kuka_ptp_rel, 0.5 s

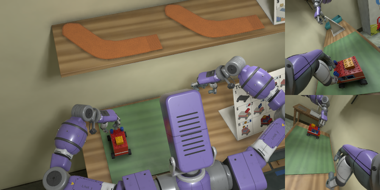R joints 134 66 -88 99 114 -69 -28, 519 -237 1011, 0 0 -100, 50 87 0, 25, tips 16 19 106, 16 74 108, 6 43 74, -10 40 66. L joints 105 64 -67 102 109 -71 -41, 499 210 926, -1 -1 -100, -26 96 -1, 26, tips 15 -26 124, 24 -67 125, 6 -68 126, -10 -40 65. Torso joints 346. Base. Camera -371 313 2361, 57 -16 -81, -28 -96 0

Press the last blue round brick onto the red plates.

R: GRIP(24.9)
L: PTP_REL {A1 1.99, A2 0.22, A3 0.79, A4 1.49, A5 -2.02, A6 -0.27, A7 6.17}
L: GRIP(26.3)
